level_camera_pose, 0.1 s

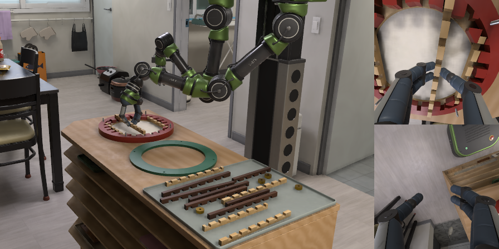R -130 559 2379, 0 100 0, 34 0 -94, 54, tips 0 -36 145, 12 35 147, -12 35 147. L -230 640 1906, 3 100 4, -79 5 -61, 7, tips 0 14 145, 12 -10 147, -12 -11 146. Base. Camera 1527, 1 32 95, 100 -3 0
R468640845500600500534500406054t500500500i500500500m500500500 L443660726503600504421505439007t500500500i500500500m500500500 B500500500

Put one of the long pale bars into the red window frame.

Ri500500499m500500499 L443661727503600504421505439000t500493498i500506498m500507497
